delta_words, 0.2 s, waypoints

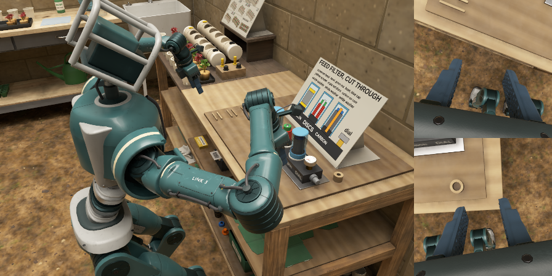R 177 596 788, 31 94 16, 46 0 -89, 39. L -66 599 1270, 30 94 16, 46 0 -89, 51. Base. Camera 834, -2 55 83, 100 4 0

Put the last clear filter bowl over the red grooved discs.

R right 0 tipaway 0 L right 0 tipaway 0 B508534433
